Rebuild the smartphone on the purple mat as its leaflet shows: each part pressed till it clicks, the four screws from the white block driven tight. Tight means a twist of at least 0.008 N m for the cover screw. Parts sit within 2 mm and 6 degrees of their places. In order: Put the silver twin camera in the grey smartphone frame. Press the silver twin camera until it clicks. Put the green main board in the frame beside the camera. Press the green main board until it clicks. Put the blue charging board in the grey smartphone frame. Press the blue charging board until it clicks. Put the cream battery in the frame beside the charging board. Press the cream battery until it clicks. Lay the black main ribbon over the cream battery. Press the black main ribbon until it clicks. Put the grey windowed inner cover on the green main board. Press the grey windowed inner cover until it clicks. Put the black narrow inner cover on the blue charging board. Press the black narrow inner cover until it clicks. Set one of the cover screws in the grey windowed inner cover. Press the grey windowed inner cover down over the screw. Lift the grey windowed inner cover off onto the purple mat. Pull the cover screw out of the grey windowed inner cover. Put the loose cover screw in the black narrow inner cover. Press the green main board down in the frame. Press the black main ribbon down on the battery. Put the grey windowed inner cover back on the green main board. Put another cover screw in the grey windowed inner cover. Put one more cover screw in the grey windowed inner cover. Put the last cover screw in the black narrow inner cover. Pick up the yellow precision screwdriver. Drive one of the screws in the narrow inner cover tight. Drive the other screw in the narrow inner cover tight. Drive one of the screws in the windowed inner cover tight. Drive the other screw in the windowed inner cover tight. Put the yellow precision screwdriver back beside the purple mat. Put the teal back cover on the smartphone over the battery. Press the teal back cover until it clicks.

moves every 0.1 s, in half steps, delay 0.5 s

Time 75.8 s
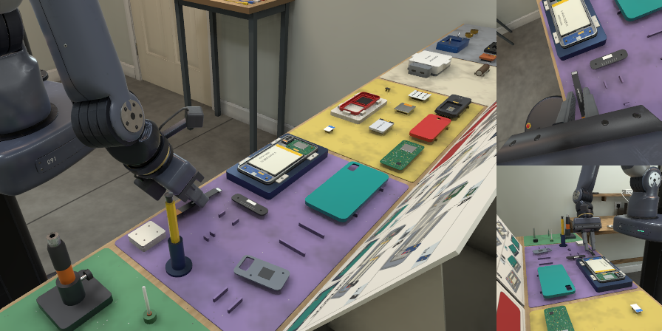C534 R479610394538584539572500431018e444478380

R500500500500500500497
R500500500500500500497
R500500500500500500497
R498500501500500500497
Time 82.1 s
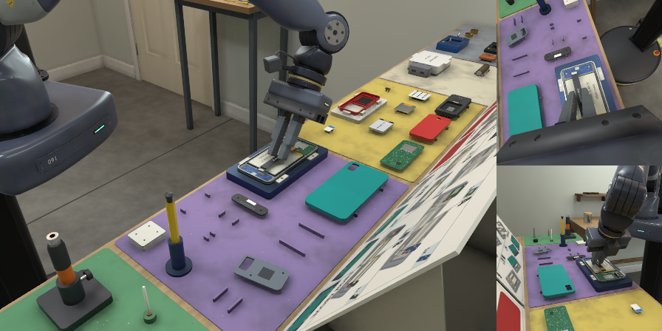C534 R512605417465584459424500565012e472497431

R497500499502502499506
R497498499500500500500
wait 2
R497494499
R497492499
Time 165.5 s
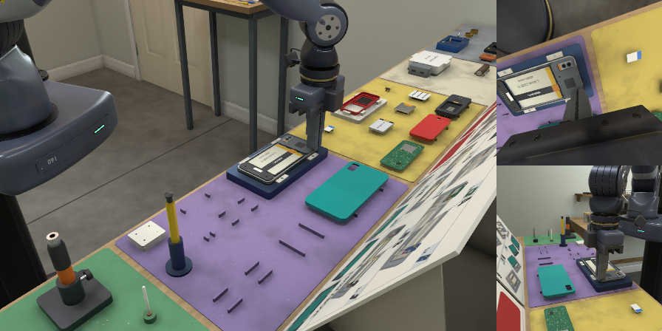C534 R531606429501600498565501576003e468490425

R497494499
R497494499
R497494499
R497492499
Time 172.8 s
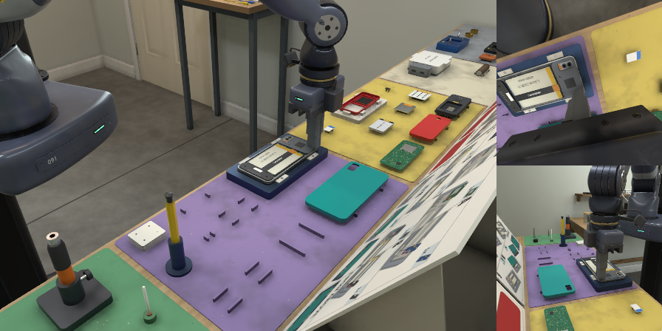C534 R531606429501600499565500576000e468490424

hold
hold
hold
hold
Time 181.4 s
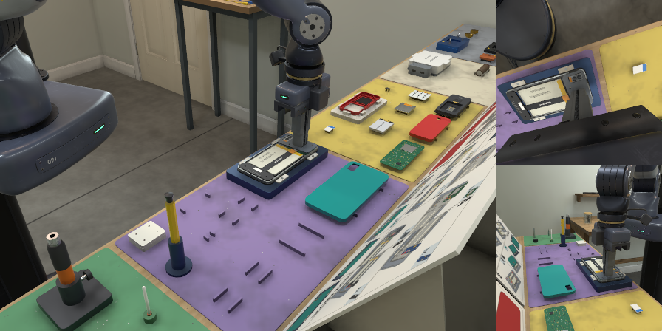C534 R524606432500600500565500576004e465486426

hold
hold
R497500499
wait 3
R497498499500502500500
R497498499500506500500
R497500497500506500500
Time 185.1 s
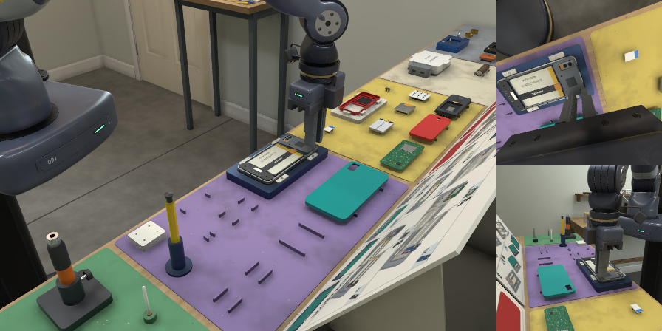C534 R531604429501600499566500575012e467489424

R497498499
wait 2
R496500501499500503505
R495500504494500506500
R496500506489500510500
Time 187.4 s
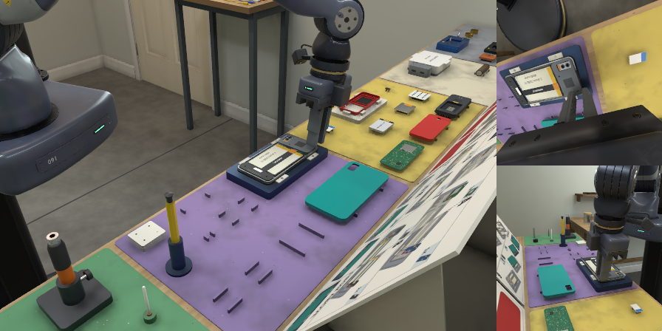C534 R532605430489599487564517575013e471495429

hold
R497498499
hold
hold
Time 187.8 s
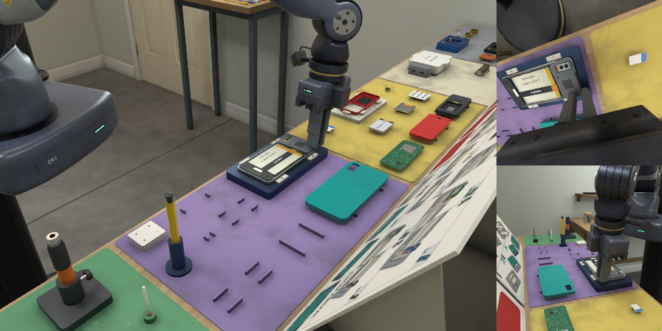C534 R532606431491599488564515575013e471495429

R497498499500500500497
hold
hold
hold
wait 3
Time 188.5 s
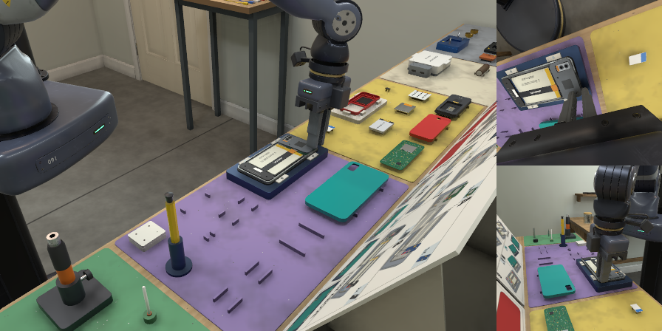C534 R532606431491599489564515576012e471495428

hold
hold
hold
hold
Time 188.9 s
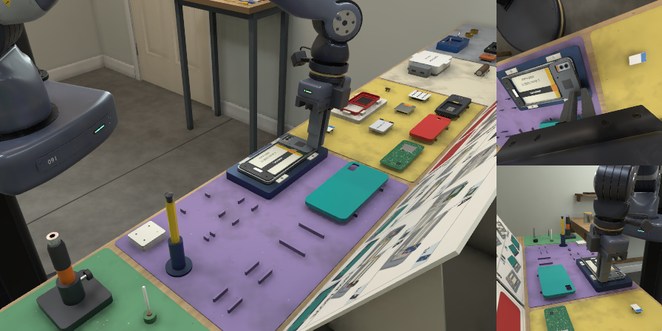C534 R532606431490599489564515576011e471495428

hold
hold
hold
hold
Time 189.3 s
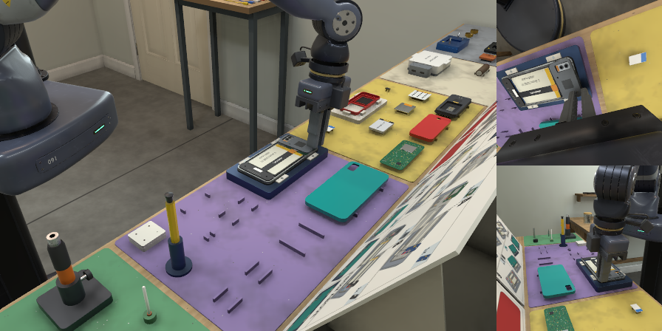C534 R532606431490599489564515576011e471495428

hold
hold
hold
hold
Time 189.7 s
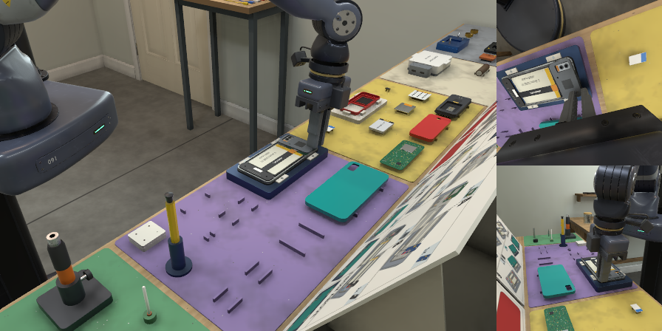C534 R532606431490599489564515576011e471495428

hold
hold
hold
hold
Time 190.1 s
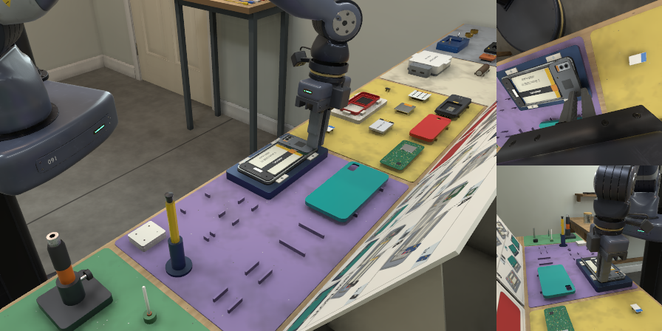C534 R532606431490599489564515576011e471495428

hold
hold
hold
hold
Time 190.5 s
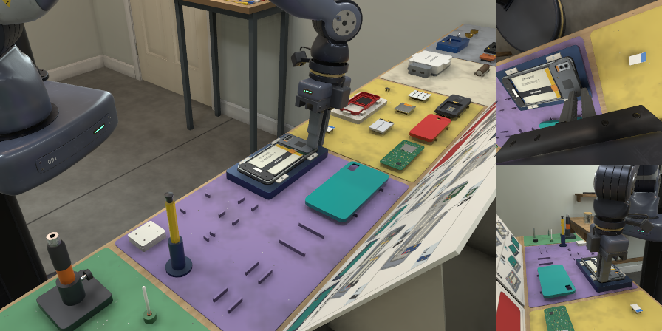C534 R532606431490599489564515576011e471495428

hold
hold
hold
hold
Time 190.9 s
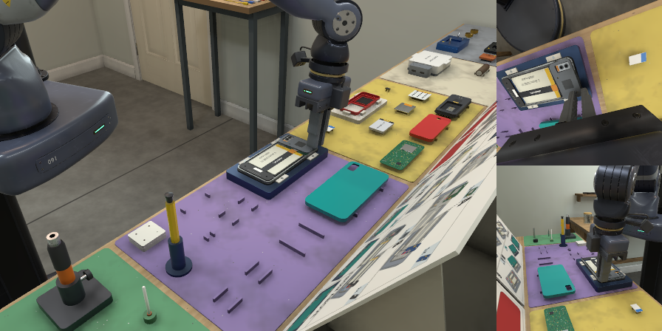C534 R532606431490599489564515576011e471495428

hold
hold
hold
hold
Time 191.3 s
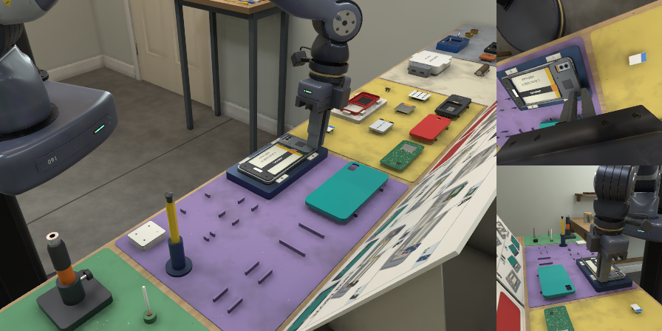C534 R532606431490599489564515576011e471495428

hold
hold
hold
hold
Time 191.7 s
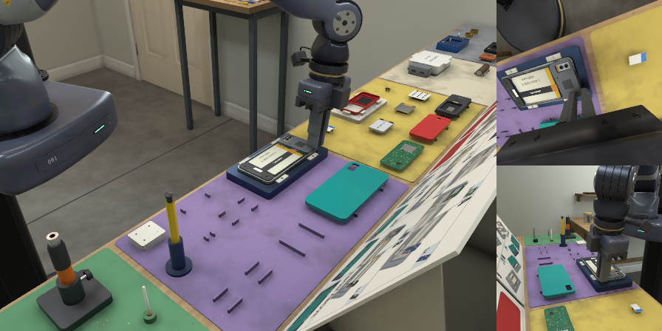C534 R532606431490599489564515576011e471495428

hold
hold
hold
hold
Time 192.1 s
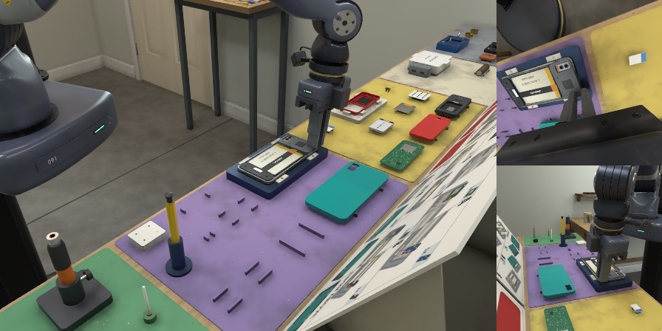C534 R532606431490599489564515576011e471495428

hold
hold
hold
hold
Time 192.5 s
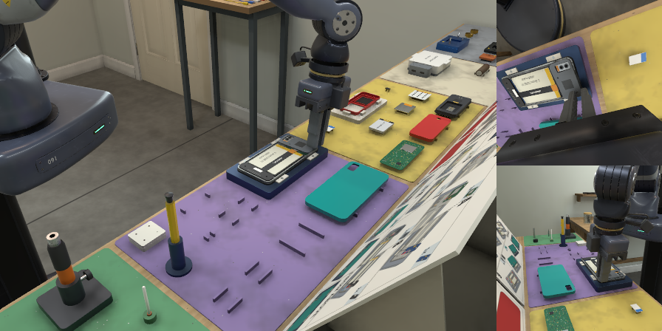C534 R532606431490599489564515576011e471495428

hold
hold
hold
hold
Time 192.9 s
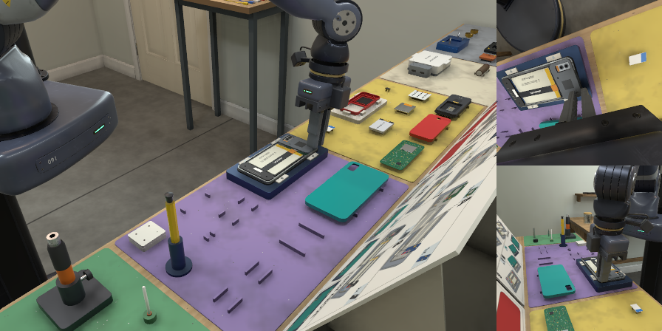C534 R532606431490599489564515576011e471495428

hold
hold
hold
hold
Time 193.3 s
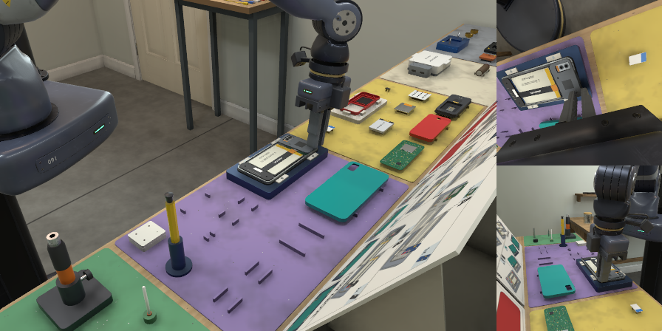C534 R532606431490599489564515576011e471495428

hold
hold
hold
hold
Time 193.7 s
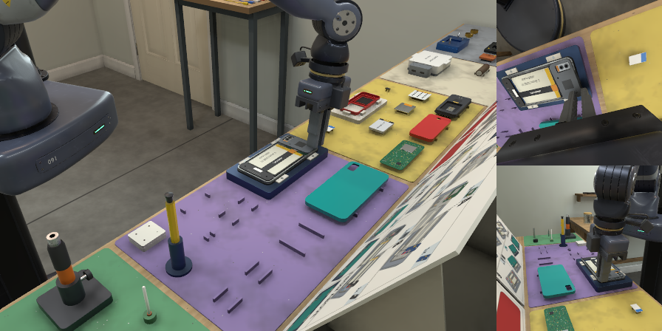C534 R532606431490599489564515576011e471495428

hold
hold
hold
hold
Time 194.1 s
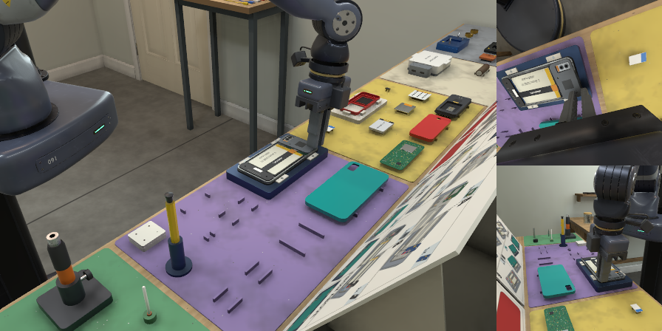C534 R532606431490599489564515576011e471495428

hold
hold
hold
hold
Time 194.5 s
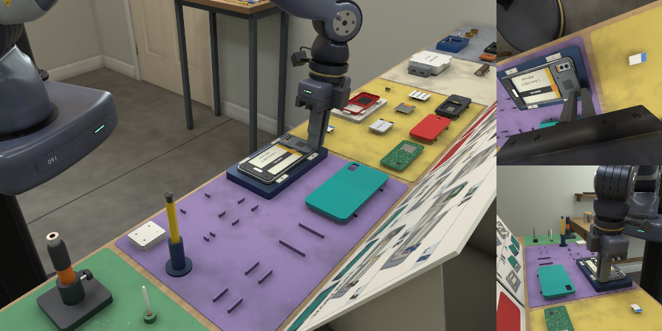C534 R532606431490599489564515576011e471495428

hold
hold
hold
hold
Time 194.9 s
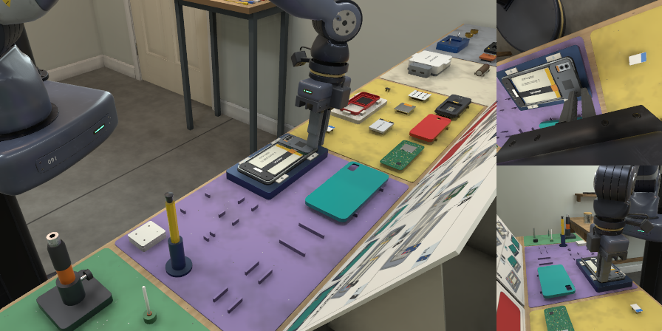C534 R532606431490599489564515576011e471495428

hold
hold
hold
hold
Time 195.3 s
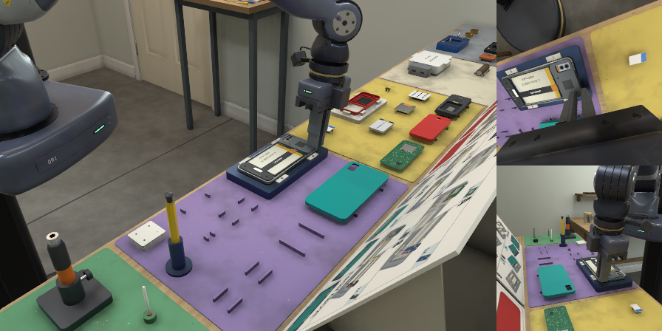C534 R532606431490599489564515576011e471495428

hold
hold
hold
hold
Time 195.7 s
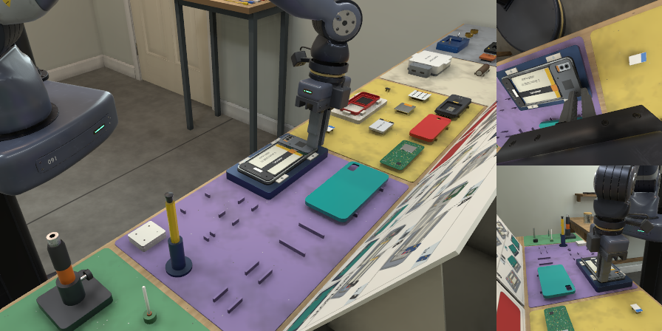C534 R532606431490599489564515576011e471495428

hold
hold
hold
hold
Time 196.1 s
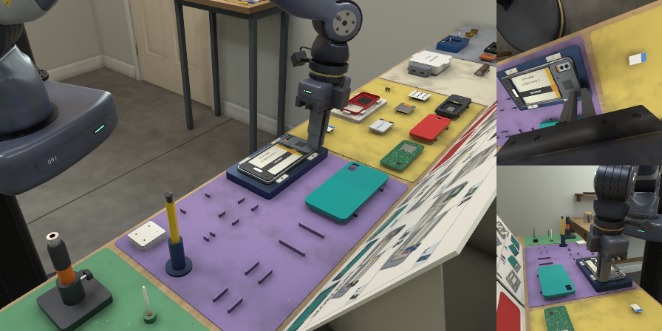C534 R532606431490599489564515576011e471495428

hold
hold
hold
hold
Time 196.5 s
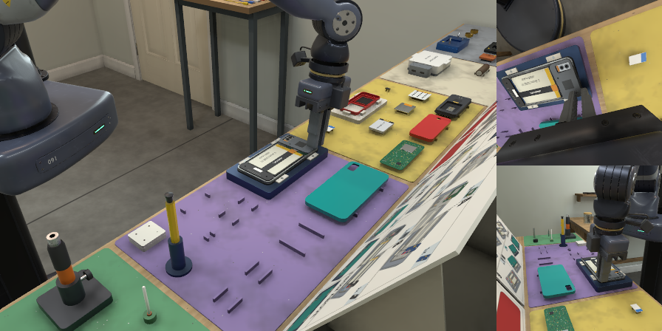C534 R532606431490599489564515576011e471495428

hold
hold
hold
hold
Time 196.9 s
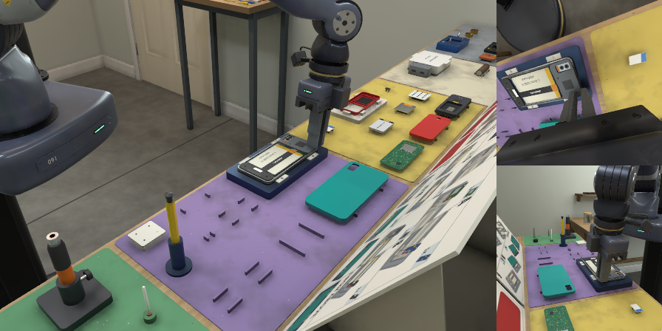C534 R532606431490599489564515576011e471495428

hold
hold
hold
hold
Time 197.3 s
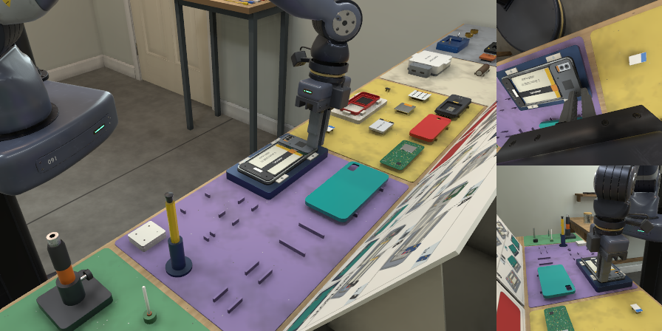C534 R532606431490599489564515576011e471495428

hold
hold
hold
hold
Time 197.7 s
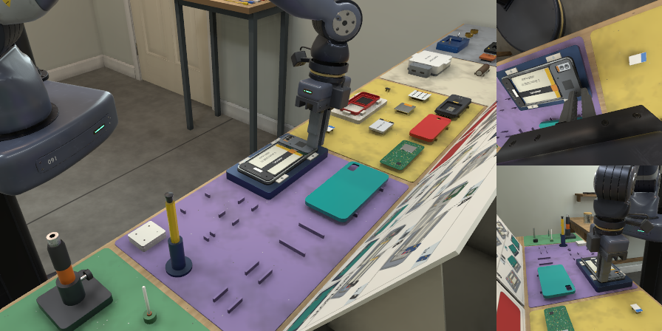C534 R532606431491599489564515576011e471495428

hold
hold
hold
hold
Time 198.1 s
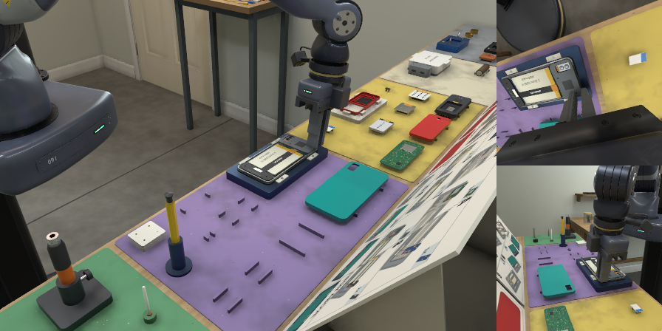C534 R532606431491599489564515576011e471495428

hold
hold
hold
hold
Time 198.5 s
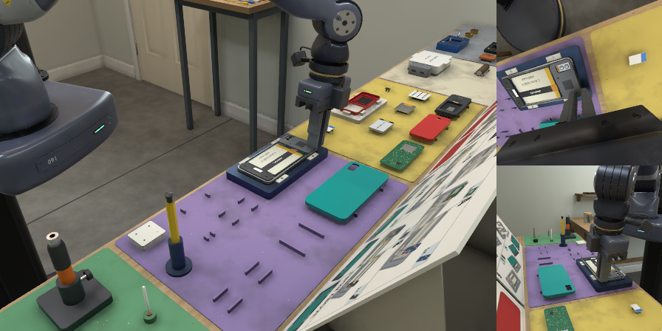C534 R532606431490599489564515576011e471495428

hold
hold
hold
hold
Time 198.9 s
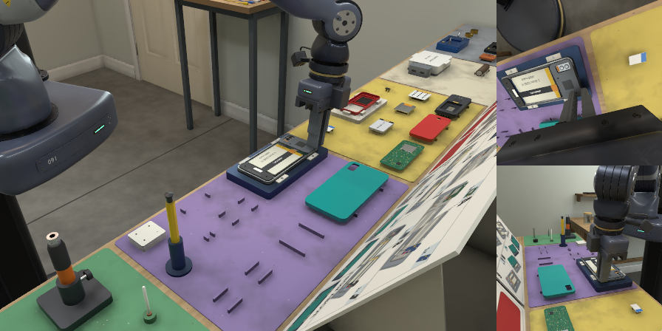C534 R532606431490599489564515576011e471495428

hold
hold
hold
hold
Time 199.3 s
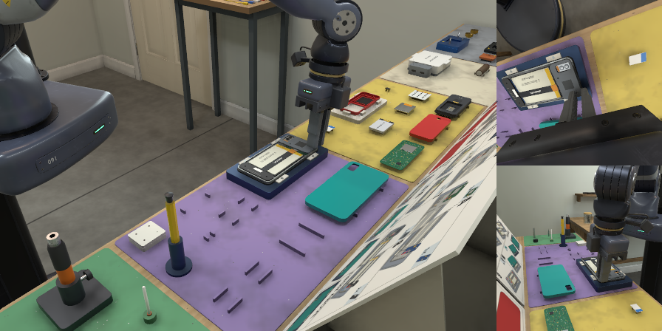C534 R532606431491599489564515576011e471495428

R497498499500500500505
hold
hold
hold
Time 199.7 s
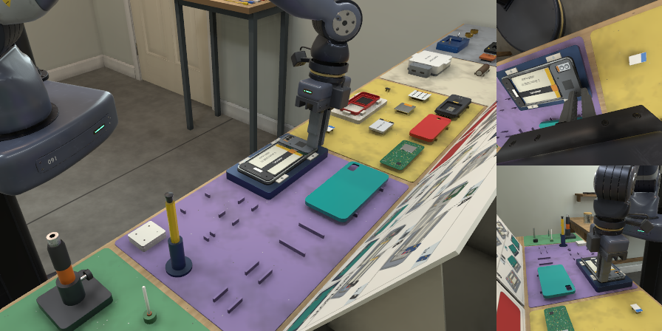C534 R532606431490599489564515576011e471495428

R497498499500500500503
R497498499500500500493
hold
hold
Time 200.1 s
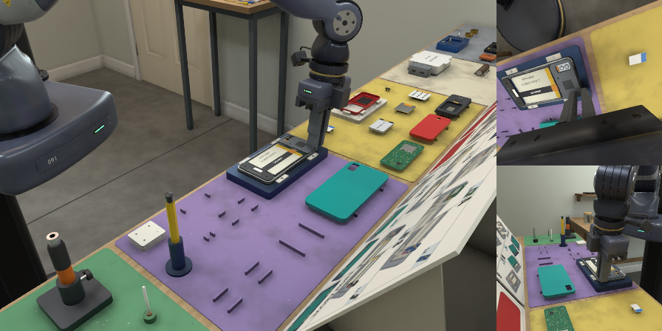C534 R532606431490599489564515576011e471495428

hold
hold
hold
hold
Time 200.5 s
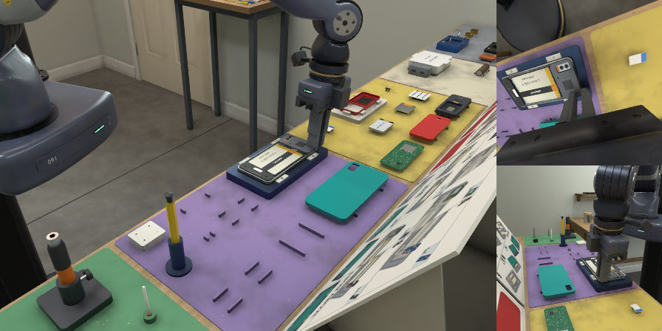C534 R532606431490599489564515576011e471495428

R497496499
R497494499
R497494499
R499494498499500498509
